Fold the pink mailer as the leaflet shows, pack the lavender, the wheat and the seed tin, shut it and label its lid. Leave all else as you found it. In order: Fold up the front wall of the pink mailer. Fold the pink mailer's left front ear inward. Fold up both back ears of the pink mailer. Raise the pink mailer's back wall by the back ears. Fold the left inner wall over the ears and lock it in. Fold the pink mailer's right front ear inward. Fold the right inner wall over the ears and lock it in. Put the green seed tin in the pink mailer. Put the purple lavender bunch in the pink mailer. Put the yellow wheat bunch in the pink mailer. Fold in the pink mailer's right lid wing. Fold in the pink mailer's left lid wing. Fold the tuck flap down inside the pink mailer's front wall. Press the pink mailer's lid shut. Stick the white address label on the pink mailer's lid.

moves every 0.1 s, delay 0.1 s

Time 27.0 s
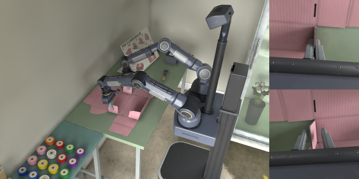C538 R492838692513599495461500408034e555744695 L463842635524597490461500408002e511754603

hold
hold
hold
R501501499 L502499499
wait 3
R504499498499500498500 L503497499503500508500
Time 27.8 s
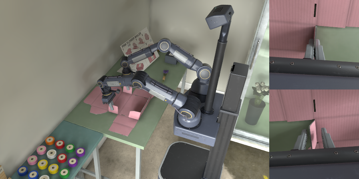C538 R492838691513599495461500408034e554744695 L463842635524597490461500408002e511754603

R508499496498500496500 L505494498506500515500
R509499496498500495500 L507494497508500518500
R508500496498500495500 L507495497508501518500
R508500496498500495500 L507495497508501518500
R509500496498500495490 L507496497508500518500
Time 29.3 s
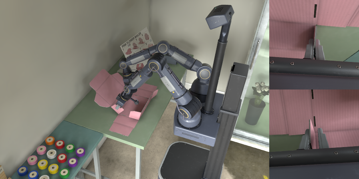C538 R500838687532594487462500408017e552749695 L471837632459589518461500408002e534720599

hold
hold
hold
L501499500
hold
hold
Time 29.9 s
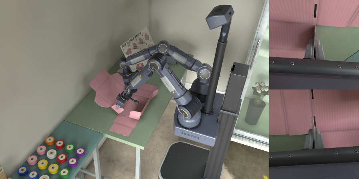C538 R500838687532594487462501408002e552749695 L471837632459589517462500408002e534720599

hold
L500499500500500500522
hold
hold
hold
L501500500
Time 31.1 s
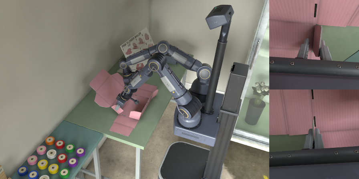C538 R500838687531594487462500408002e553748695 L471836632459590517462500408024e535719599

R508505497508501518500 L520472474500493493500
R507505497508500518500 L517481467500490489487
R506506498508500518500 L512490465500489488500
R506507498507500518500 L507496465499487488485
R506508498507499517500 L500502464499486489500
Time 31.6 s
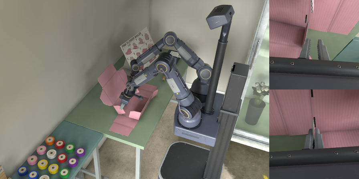C538 R504840686498600501461500408002e563730692 L480824617469594513474505403011e542710582

R507509498508500517500 L494506462499486490500
R507509498508500516500 L490509461498486491500
R506508498506500512500 L489511462498486491500
R504505499503500506500 L488511462498485491500
L489512463498485491492
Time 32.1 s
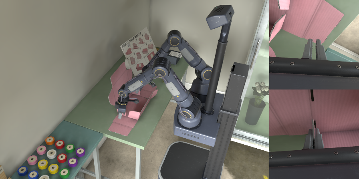C538 R506843685466593514461500408002e567721674 L477828596486599504502505400008e537714575

R502503500 L489513464498485492500
L491519469499485493500
L496530480500484496500
L499532491500486498500
L501517498499493500500
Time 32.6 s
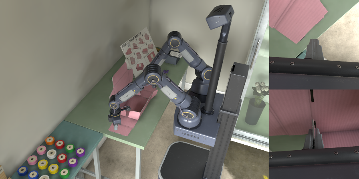C538 R506843684464592515461500408002e567721671 L471839579500600501532501405000e525723573

hold
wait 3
L501499500
hold
hold
hold
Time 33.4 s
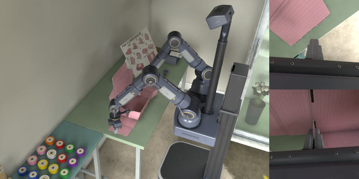C538 R506843684464592515461500408002e567721671 L471843578500600500538500407000e523725574

hold
L501499501
L500499502
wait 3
R502503501498500499500 L501506501
R502502501496500500500 L500512502500501500500
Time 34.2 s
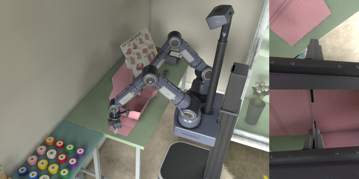C538 R506843684464592515461500408002e567721671 L471843579500600500538500407000e523725574

R502502501495500501500 L500513503
R502502501495500501500 L502509504
L505504508501498500500
R501503501498500500500 L507498513502495501500
L508489512502492501500
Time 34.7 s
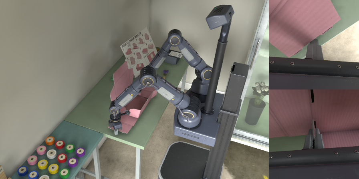C538 R507843685462592509461494408002e568721677 L472849582500600501539501408000e520728576

L509480511503488501528
L514473509504485502500
L521471509506483503540
L528472513507482505540
L533473519507482506540
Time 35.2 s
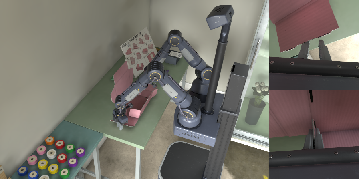C538 R507843686463592511461495408002e568721676 L479837585494600507561509422029e530719575

R500503497499500500500 L536477524507483506540
R500503496501500499500 L539481527508483508540
R500503496502499498500 L539488532508484509540
R500503498503499497500 L538494538508485510527
R500504498503500497500 L532500542507487511500
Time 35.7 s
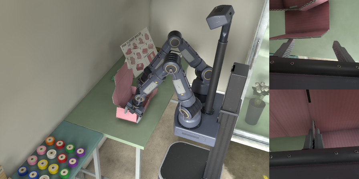C538 R507843685465592515461500408002e567721672 L500827602472595517581532451106e554704577

R500505498503500497500 L527504544507489511500
R500506499 L517504539505492509500
R500506499502498498500 L507501533502495505500
L491499530
L480499528500500498500
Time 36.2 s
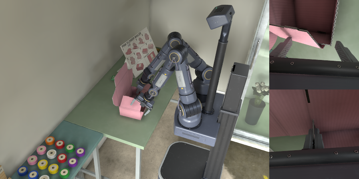C538 R507843684465592517460502408002e566722669 L508828621457589518581546465106e561704596

L486502524498502493500
L497504519495505489500
L500507510493511487500
L498511500491517484500
L496513491490522483500
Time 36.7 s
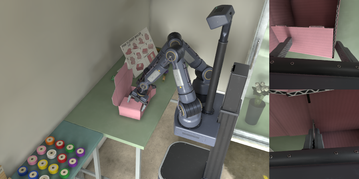C538 R506843684464592517460502408002e566722668 L503831630480597511583523448107e554709604

L496514487489526485500
L492517483490533490500
L487519481492542495483
L479516484496547502500
R502505502502500497500 L474511493500550509467
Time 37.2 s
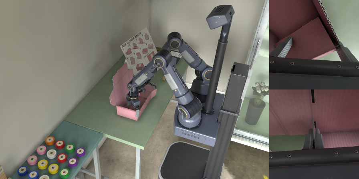C538 R506844684464592516461501408002e566722669 L496839623497600501533502406098e538717600

R503507501503500504500 L475510499501547515500
R505508501504500510500 L481511501500542518476
R504506501503500507500 L486512501500533519500
R502503501 L492512501501522517484
L497507503501511510500
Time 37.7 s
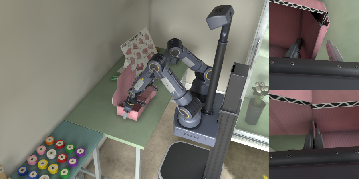C538 R507845684453586519462500408002e565725652 L487845623473596512466502406053e534719596

L501502503500504504478
L502499503
L503499503499499500478
L502499503
L502499503
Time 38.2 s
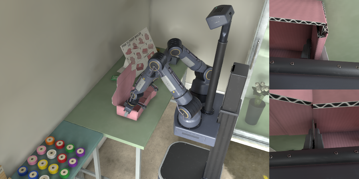C538 R507845684454587519461500408002e565725653 L487846624469594514460500408009e535720601

L501498503500500500497
hold
hold
L499503503
L498508503501501500500
L498511502
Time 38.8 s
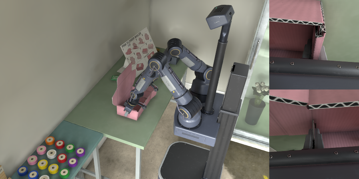C538 R507845684454587520461500408002e565725653 L487846625469594514459500409009e534720601

L498515502500500500500
L498519502500500500505
L499520502
L499519502
hold
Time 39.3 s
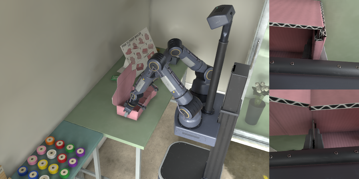C538 R507845684454586520461500408002e565725652 L487848625469594514458499409010e533722602

L499517502
L499515502
L499508502
L499501502
L499500502
L499499502
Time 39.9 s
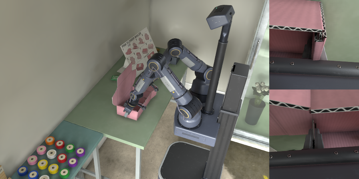C538 R507845684454586520461500408002e565725652 L487848625469594514458500409009e533722601

hold
hold
R501499500500500500500
hold
hold
L500500501
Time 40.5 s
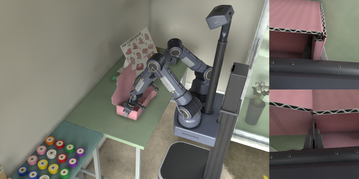C538 R508845684454586520460500408002e565725652 L486848625469594514458500409009e533722601

R500500499500500500522 L500500501500499500492
L500499502
L499498504501500501500
hold
L500498503
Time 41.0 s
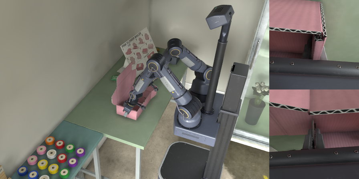C538 R507845684454586520460500408019e565725652 L486848626469594515457500410009e533722601

R503492492500499500500 L501499501500500500500
R505481480500499499494
R513469481
R525461490499500498485
R536465501496501492500
